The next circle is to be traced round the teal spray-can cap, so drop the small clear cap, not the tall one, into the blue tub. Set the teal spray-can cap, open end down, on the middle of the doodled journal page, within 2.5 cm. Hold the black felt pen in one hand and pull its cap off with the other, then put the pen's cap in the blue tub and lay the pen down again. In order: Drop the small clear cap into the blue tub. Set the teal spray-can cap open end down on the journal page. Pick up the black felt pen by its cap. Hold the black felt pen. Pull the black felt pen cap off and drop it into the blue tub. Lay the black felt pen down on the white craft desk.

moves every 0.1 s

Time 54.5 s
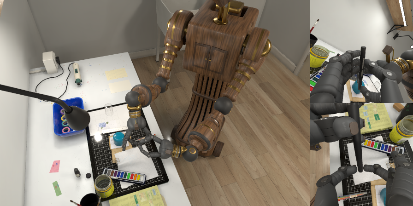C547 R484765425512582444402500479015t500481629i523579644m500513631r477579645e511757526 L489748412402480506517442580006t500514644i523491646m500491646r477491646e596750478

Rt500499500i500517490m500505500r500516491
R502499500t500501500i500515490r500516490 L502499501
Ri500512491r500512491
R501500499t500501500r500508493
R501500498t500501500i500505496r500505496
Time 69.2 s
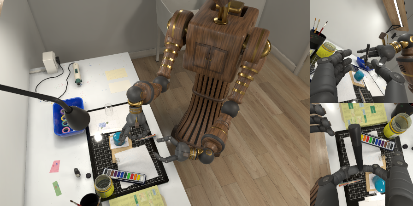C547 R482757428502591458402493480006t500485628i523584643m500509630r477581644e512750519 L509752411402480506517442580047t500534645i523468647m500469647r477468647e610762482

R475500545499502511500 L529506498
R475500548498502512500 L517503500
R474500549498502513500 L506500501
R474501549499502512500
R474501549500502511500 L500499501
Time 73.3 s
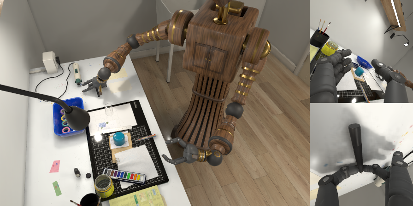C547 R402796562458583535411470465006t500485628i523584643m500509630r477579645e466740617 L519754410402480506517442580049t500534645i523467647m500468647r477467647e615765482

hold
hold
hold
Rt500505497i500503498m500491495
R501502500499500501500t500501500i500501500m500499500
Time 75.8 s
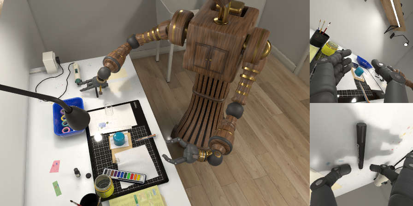C547 R403795561459584535411471465040t500468629i523602630m500526631r477603629e466740616 L519754410402480506517442580049t500534645i523467647m500468647r477467647e615765483

Rt500500502i500501499 L498500500
hold
Rt500501502
R499508501 L499499501
R498504501
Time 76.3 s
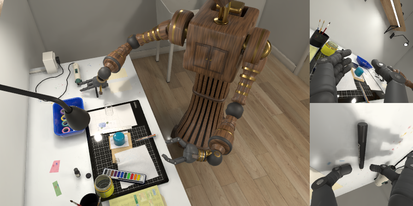C547 R404795561459584535411471465039t500470630i523603629m500526631r477603629e466740616 L519754411402480506517442580049t500534645i523467647m500468647r477467647e615765482

R498497502 L499501500
R498486502500500502500t500500501 L500501500
R500474501500500500500t500502500
R502467501500500496500t500503498
R504463502501500493500
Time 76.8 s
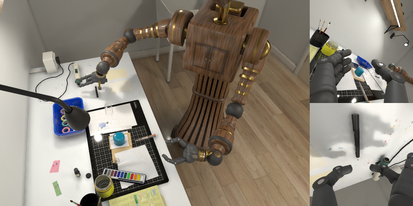C547 R404784561461585535410474465038t500471630i523603629m500526631r477603629e462730619 L519754410402480506517442580049t500534645i523467647m500468647r477467647e616765483

R503464501502500492500
R503469502502500493500 L498500500
R503477502501500494500 L499500500
R502488501
hold
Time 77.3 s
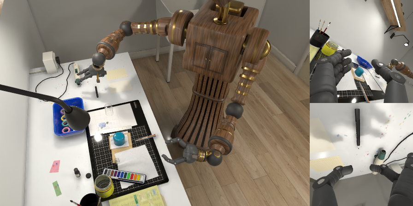C547 R405772562470588537408483464037t500472629i523603629m500526631r477603629e457717619 L519754410402480506517442580049t500534645i523467647m500468647r477467647e615765482

hold
hold
hold
hold
R500501500
hold
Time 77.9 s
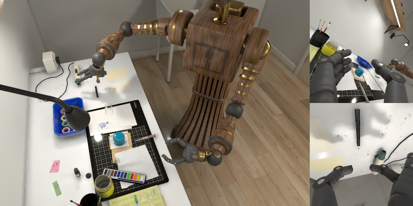C547 R405773562470588537408483465037t500472629i523603629m500526631r477603629e457718619 L519754410402480506517442580049t500534645i523467647m500468647r477467647e615765483

hold
hold
hold
hold
hold
hold
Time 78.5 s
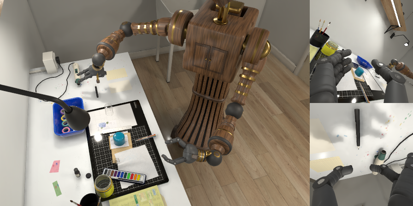C547 R405773562470588537408483465037t500472629i523603629m500526631r477603629e457718619 L518754410402480506517442580049t500534645i523467647m500468647r477467647e615765482

R501499501
L501498501
hold
hold
hold
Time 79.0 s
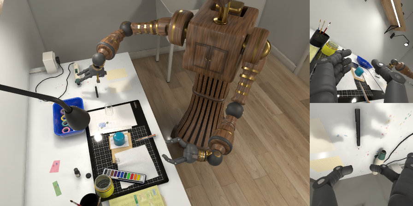C547 R405773562470588537408483464037t500472629i523603629m500526631r477603629e457717619 L519754410402480506517442580049t500534645i523467647m500468647r477467647e616765483

hold
hold
hold
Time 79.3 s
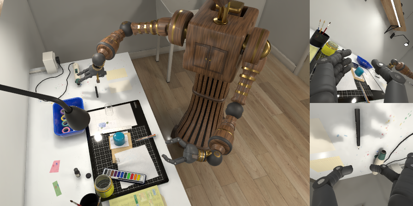C547 R405772562470588537408483465037t500472629i523603629m500526631r477603629e457717619 L519754410402480506517442580049t500534645i523467647m500468647r477467647e615765482

hold
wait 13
R501499500 L501499501
done
